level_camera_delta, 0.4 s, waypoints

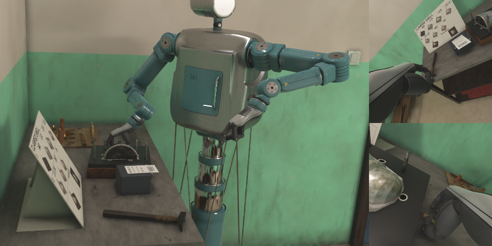R -255 678 1969, -2 98 -19, -99 0 11, 12, tips 17 28 106, 17 66 107, 6 44 74. L 211 483 1555, 0 100 0, 83 0 55, 0, tips 33 -78 95, 29 -110 121, 5 -40 64. Base. Camera 1535, 2 26 97, 100 -6 0

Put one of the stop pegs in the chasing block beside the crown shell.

R500524500499499500501t500500500i499500500m500500500 L500500500t500500500i500500500m500500500 B500500500
